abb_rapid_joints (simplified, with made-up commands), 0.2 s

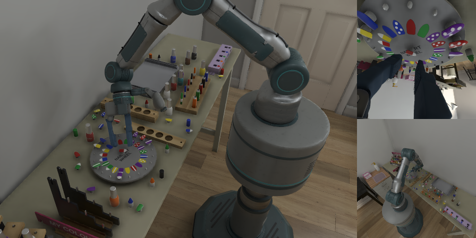R joints -35 49 98 49 59 -136, 363 433 876, -54 41 -74, -67 -73 8, 34. Torso joints 189. Base. Camera -248 969 1672, 46 -61 -64, -78 -63 5
MoveAbsJ [-35.4,48.7,98.2,48.6,59.3,-135.8], v10, fine, tool0;
g_MoveTo 34.4;
Set_torso [189.2];
Set_base [0.0,0.0,0.0];

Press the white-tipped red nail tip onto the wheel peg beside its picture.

MoveAbsJ [-35.9,47.9,98.5,47.4,58.4,-134.4], v30, fine, tool0;
